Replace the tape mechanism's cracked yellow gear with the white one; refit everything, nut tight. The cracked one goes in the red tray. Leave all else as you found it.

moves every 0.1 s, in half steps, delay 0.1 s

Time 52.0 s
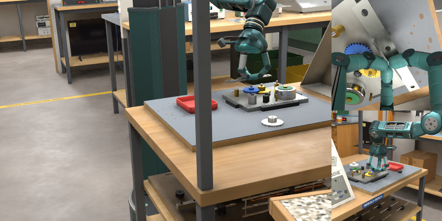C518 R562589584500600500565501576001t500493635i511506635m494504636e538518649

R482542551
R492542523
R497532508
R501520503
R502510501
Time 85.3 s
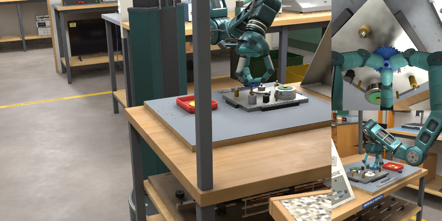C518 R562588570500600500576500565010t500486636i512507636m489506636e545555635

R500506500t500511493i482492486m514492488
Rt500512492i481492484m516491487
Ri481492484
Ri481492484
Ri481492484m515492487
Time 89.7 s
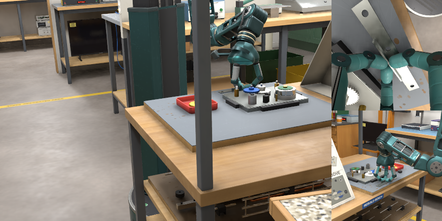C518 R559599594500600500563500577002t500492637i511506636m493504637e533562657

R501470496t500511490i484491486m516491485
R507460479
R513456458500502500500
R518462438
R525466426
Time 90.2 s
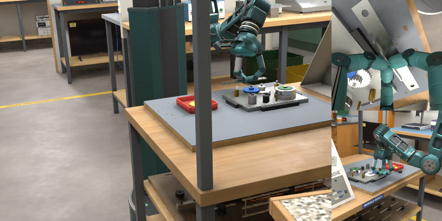C518 R561590587500600500564500577001t500493636i511506636m494504636e537561652

R525472424
R523476432498502499500
R517490447498502499500
R511506464
R504508482
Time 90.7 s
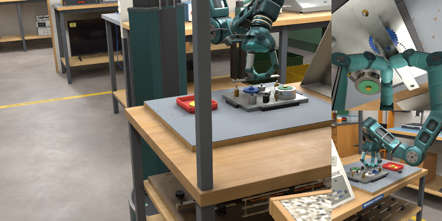C518 R566585570500600500565500576001t500493636i511506636m494504636e546555635

R501502496
hold
hold
R500500500
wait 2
R500502500
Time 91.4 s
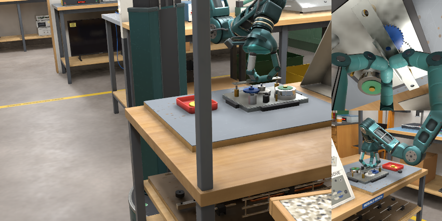C518 R567586568500600500565500576001t500493636i511506636m494504636e547555634

R500504500
R500506500
R500508500
R500510500
R500510500
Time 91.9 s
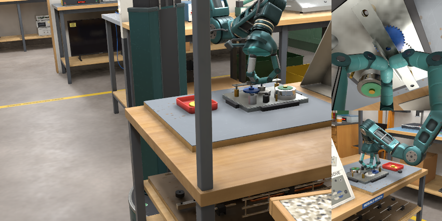C518 R567588568500600500565500576001t500493636i511506636m494504636e546555634

R500508500
hold
hold
hold
R500502500
hold
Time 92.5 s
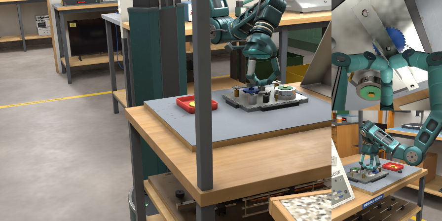C518 R567589568500600500565500576001t500493636i511506636m494504636e546555634

R500502500
hold
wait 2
R500502500t500508492i485492488m513492488
Rt500500496i493496494m504498494
Rt500490500i503501499m493504499
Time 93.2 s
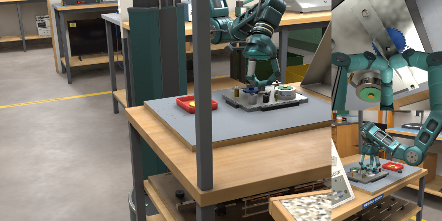C518 R567590568500600500565500576001t500493635i511506636m494504636e546555635

R500496500t500487502i506504501m489506501
R500482500i507504502m488507503
R498468499500502500500t500495501m493504502
R491466501500510500500t500499500i502501501m498501501
R480472503500518500500
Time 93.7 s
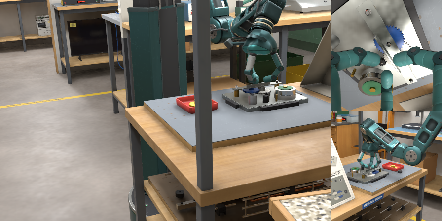C518 R566585568500600500566500575023t500480637i517510637m482510637e547555634

R461480507502524501500
R448486509502528501500
R445490510500528500500
R454492509500524500500
R473494505502514501500
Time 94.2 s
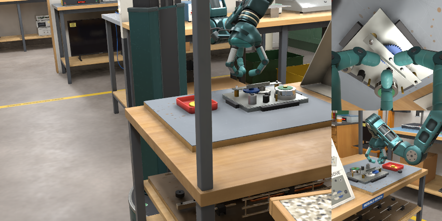C518 R555581570501600499582500557023t500480637i518510637m483510637e544555632

hold
hold
hold
Rt500497502i502501502m498501502
Rt500484511i513508511m486508511
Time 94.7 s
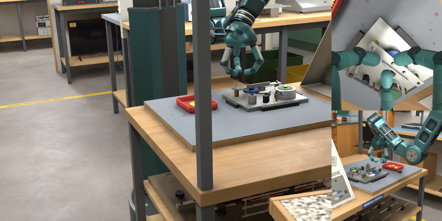C518 R553580571500600500584500554023t500480637i518510637m483510637e543555632

Rt500463518i534519518m466520518
Rt500446513i547527513m453527513
Rt500454503i541524503m459524503
Rt500473497
hold
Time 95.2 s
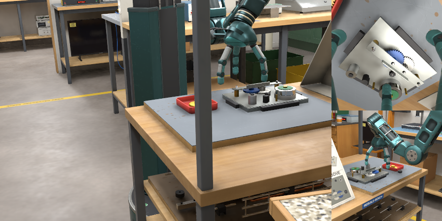C518 R553580571500600500584500554139t500422654i567539654m433539654e543555632

hold
Rt500499500m499501500
hold
R496500501t500506500i497498500m503498500
R473502505t500513500i492496500m509495500
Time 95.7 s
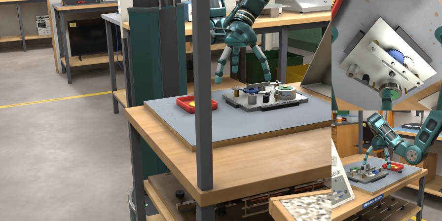C518 R553580571500600500584500554148t500416652i572542652m427542652e543555632

R446502508t500512500i489494500m510494500
R428500512t500509500i490494500m510494500
R416502514t500505500i490494500m510494500
R414502514t500504500i490494500m510494500
R416502514t500505500i490494500m510494500
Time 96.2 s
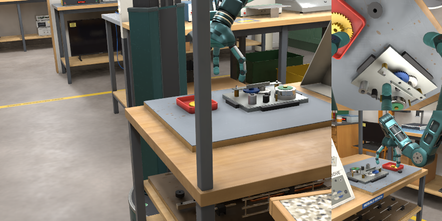C518 R535581573501600500584499554116t500432653i557533653m443533653e536557636

R423502513499500502500t500506500i490494500m510494500
R436502511t500508500i490494500m510494500
R464500506t500508500i490494500m510494500
R489500502t500509500i490494500m510494500
Rt500509500i490494500m510494500
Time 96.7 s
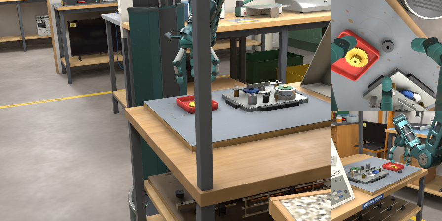C518 R519581576500600500584500554086t500443653i542524653m458524653e529559641

Rt500509500i489494500m510494500
Rt500510500i489494500m511494500
Rt500512500i490495500m510494500
Rt500512500i495497500m505497500
Rt500512500i497498500m504498500
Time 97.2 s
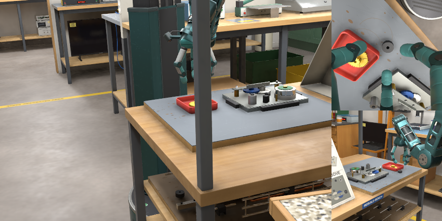C518 R519581576500600500584500554052t500459653i527515653m473515653e529559641

Rt500501499i497498499m503498499e500492506
Rt500506498i490494496m510494496e498486510
R500502500t500503500i499500500m501500500e498484512
Rm498501501e500482513
Rt500503501i505503502e500478513
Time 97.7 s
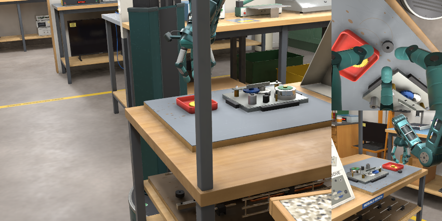C518 R519581576500600500584500554036t500469652i521512651m479512651e529557642

Rt500505499i495497498m505497498e499474515
Rt500502500i501501500m499501500e498470516
Re498466516
Re498464516
Rm498501501e498462516
